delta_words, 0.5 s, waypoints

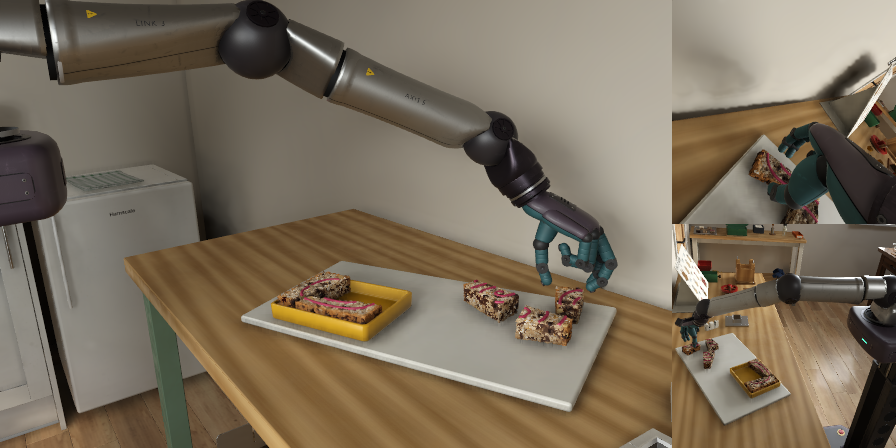R 322 319 773, 0 100 0, 92 0 -40, 45, tips 15 17 125, 23 77 125, 6 77 125, -10 40 66, -22 39 59. Camera 386, -2 27 96, 100 6 0

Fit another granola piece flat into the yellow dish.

R right 1 down 22 tipaway 0 open 1t500500500i500499500m500499500r500500500l500500500
